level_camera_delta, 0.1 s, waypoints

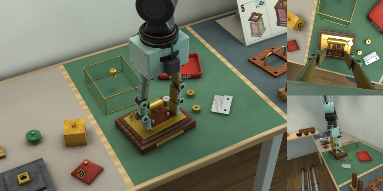R 15 789 835, 0 100 0, 83 0 56, 79. Camera 862, -2 66 75, 100 4 0

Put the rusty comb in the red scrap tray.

R500496500500500500491
